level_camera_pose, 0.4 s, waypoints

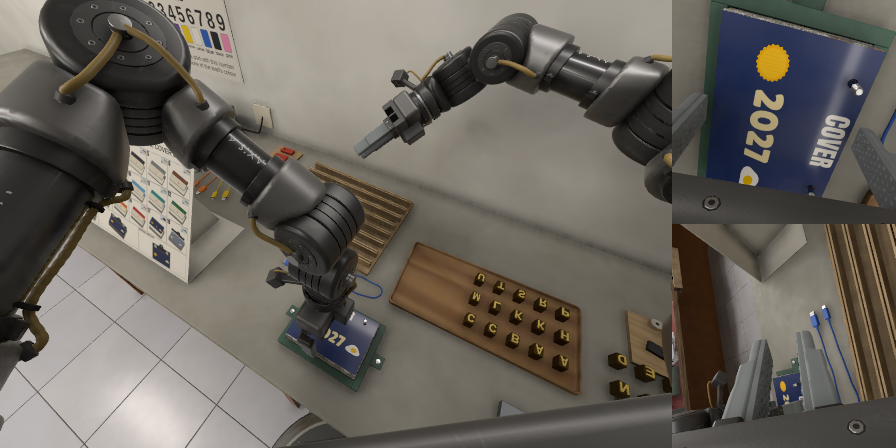R 55 330 477, -79 59 -19, 38 70 61, 20. L -15 529 202, 1 100 0, 49 0 87, 110. Base. Head -6 50. Camera 584, 0 76 65, 100 0 0
R514583369421559481538570561020 L496632300501600500549500587110 B500500500 E500500

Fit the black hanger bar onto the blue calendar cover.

R514582369421559482538570561020 L496614300501600500549499587110
